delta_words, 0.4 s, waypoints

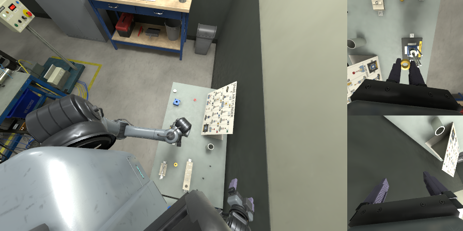R 342 671 -172, 57 71 42, -60 0 80, 94. L 49 788 140, 0 100 0, -92 0 40, 24. Base. Head 53 71. Camera 1025, 0 95 32, 100 0 0

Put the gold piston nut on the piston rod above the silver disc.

R right 0 tipleft 1 L right 0 tipaway 0 close 9 B518488595
